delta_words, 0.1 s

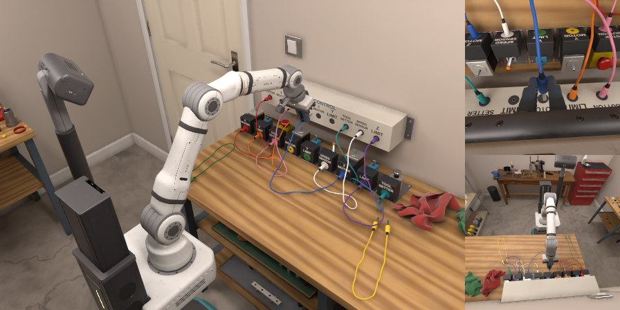R 193 888 1426, 26 93 27, -72 0 69, 14. Base. Camera 1110, -5 59 81, 100 9 0

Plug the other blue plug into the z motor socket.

R right 15 down 20 away 12 cw 2 close 14 B500500500
